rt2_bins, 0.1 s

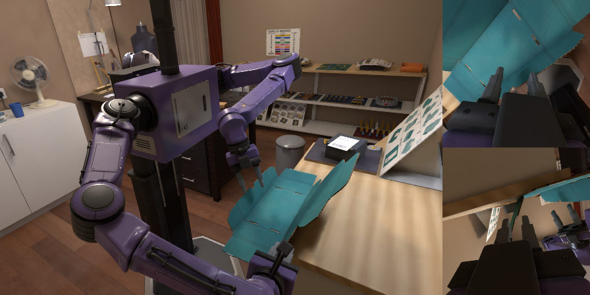R 527 -216 52, -9 95 -31, -99 -6 10, 22. L 363 -44 89, 30 1 -95, -77 -59 -25, 47. Base. Camera 677 -673 573, -50 75 -44, 85 53 -7

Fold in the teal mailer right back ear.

0 129 129 127 123 105 141 205 133 132 128 120 130 153 118 128 128 128
